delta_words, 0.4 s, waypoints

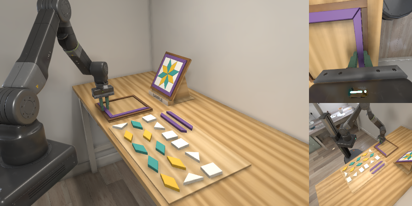R -296 553 1216, 0 100 0, -87 0 -49, 18. Base. Camera 584, -1 40 92, 100 4 0

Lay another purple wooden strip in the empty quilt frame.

R right 1 tipaway 0 open 15 B500500500
